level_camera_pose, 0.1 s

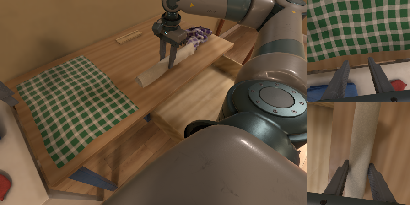R 61 433 533, 0 100 1, -69 -1 73, 42. L -492 390 297, 0 100 0, 69 0 -73, 44. Base. Head -43 54. Camera 1367, 0 82 58, 100 0 0
R515608383500600501431499573042 L377597324500600500569500427044 B500500500 E500500

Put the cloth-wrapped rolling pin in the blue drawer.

R528609380500600500431500573033
